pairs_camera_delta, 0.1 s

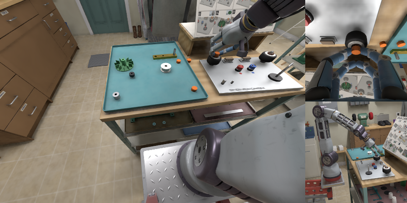R 290 -236 459, -1 0 100, -100 9 -1, 16, tips 18 -16 147, 18 16 146, -18 6 143, -18 -7 143. Base. Camera 317, 0 -58 -81

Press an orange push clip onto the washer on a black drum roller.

position x=+0 y=+1 z=-1 rotation rx=-0.1 ry=-0.1 rz=+0.0 grip=-15 thumb thumb_x=+0 thumb_y=+9 thumb_z=-3 index index_x=+0 index_y=-13 index_z=-4 middle middle_x=+0 middle_y=-2 middle_z=-1 ring ring_x=+0 ring_y=+2 ring_z=-1 | base forward=+0 left=+0 turn_left=+0.0
